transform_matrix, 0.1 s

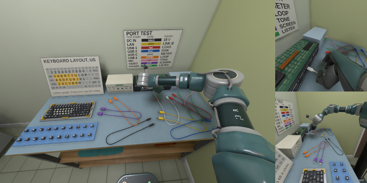R 639 -174 87, 47 1 -88, 1 -100 0, 7, tips 17 31 106, 18 63 108, 6 43 74, -10 40 66, -22 39 59. Base. Head -4 45. Camera 135 -9 569, 70 -5 -71, -7 -100 0
matrix: 0.880 0.009 0.474 0.639 0.006 -1.000 0.006 -0.174 0.474 -0.002 -0.881 0.087; gripper: 0.007; thumb: 0.017 0.031 0.106; index: 0.018 0.063 0.108; middle: 0.006 0.043 0.074; ring: -0.010 0.040 0.066; little: -0.022 0.039 0.059
base: 0.000 0.000 0.000
head: -0.070 0.786

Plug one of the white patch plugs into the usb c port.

matrix: 0.876 -0.017 0.482 0.643 -0.021 -1.000 0.002 -0.174 0.481 -0.012 -0.876 0.078; gripper: 0.006; thumb: 0.017 0.032 0.106; index: 0.017 0.063 0.108; middle: 0.007 0.043 0.074; little: -0.021 0.039 0.059
